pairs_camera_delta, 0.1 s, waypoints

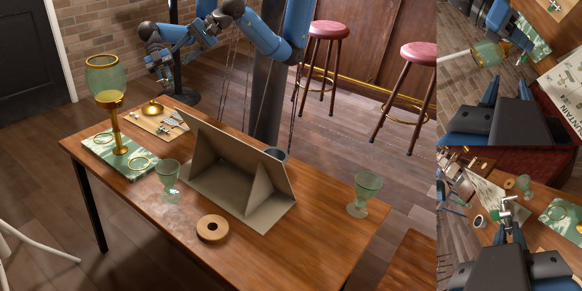R -178 -216 1179, 36 91 -20, -92 38 5, 17. L -123 -293 1078, -76 60 24, 64 75 17, 42. Base. Camera 1551, 2 -80 -59

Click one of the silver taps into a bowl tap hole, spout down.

R: position x=+17 y=-11 z=-29 rotation rx=-5.9 ry=-14.6 rz=-4.9 grip=-9 | L: position x=+22 y=+19 z=+12 rotation rx=-12.9 ry=+7.3 rz=+7.0 | base forward=+0 left=+0 turn_left=+0.0
